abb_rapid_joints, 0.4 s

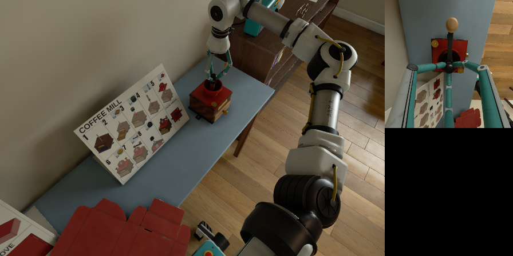R joints 122 67 -116 74 -80 94 26, 552 -487 215, -1 0 -100, -94 35 1, 20, tips 0 -15 198, 14 9 199, -16 9 199. Torso joints 323. Base. Camera 129 77 919, 36 -38 -85, -70 -72 3
MoveAbsJ [121.9,66.8,-116.2,73.9,-79.9,93.7,25.5], vmax, fine, tool0;
g_MoveTo 20.3;
Set_thumb [0.0,-15.2,198.0];
Set_index [13.9,8.8,198.7];
Set_middle [-15.6,9.1,199.2];
Set_torso [323.1];
Set_base [0.0,0.0,0.0];

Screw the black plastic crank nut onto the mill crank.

MoveAbsJ [121.6,66.7,-116.2,73.8,-79.9,93.4,25.6], vmax, fine, tool0;
g_MoveTo 5.5;
Set_thumb [0.0,1.0,192.7];
Set_index [-11.7,-3.5,187.8];
Set_middle [11.5,-5.9,186.2];
